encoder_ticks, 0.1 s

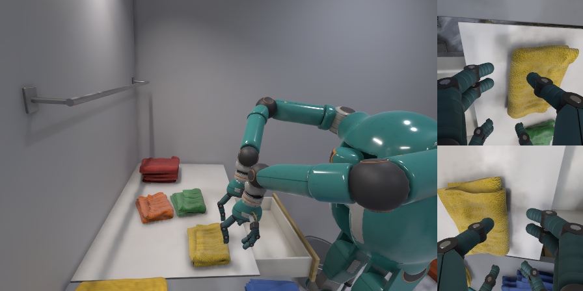R joints 101 39 -104 92 88 -50 -105, 512 -46 854, 20 13 -97, -98 0 -20, 43, tips 0 -31 146, 12 30 147, -12 29 147. L joints 92 43 -90 92 -101 63 72, 517 76 856, 20 -6 -98, 98 0 20, 44, tips 0 31 145, 12 -29 147, -12 -30 146. Torso joints 478. Base. Camera 676 698 1356, -13 -95 -29, -99 11 6
3201,2497,866,3091,3045,1475,848,43,0,-31,146,12,30,147,-12,29,147,3091,2534,1019,3098,897,2770,2872,44,0,31,145,12,-29,147,-12,-30,146,478,0,0,2048

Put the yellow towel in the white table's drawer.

3200,2491,863,3080,3045,1479,846,43,0,-31,146,12,30,147,-12,30,147,3093,2535,1019,3100,896,2771,2873,44,0,32,146,12,-30,147,-12,-30,146,478,0,0,2048
